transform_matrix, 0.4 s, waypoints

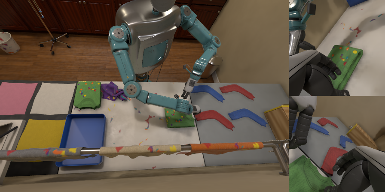R 601 -1 102, 5 12 -99, 44 89 13, 39, tips 15 20 125, 21 73 125, 4 73 125. L 462 59 103, 0 0 -100, -62 78 0, 38, tips 15 -20 124, 21 -73 126, 4 -73 125. Base. Camera 641 -479 905, -34 31 -89, 53 84 9
right matrix: -0.897 0.438 0.053 0.601 0.441 0.890 0.115 -0.001 0.003 0.127 -0.992 0.102; gripper: 0.039; thumb: 0.015 0.020 0.125; index: 0.021 0.073 0.125; middle: 0.004 0.073 0.125
left matrix: -0.781 -0.624 0.000 0.462 -0.624 0.781 0.003 0.059 -0.002 0.002 -1.000 0.103; gripper: 0.038; thumb: 0.015 -0.020 0.124; index: 0.021 -0.073 0.126; middle: 0.004 -0.073 0.125
base: 0.000 0.000 0.000

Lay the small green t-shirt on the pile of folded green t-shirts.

right matrix: -0.915 0.402 0.042 0.608 0.404 0.911 0.085 -0.054 -0.004 0.095 -0.996 0.102; gripper: 0.038; thumb: 0.015 0.020 0.124
left matrix: -0.406 -0.914 0.001 0.467 -0.914 0.406 -0.001 0.005 0.001 -0.001 -1.000 0.101; index: 0.021 -0.073 0.125
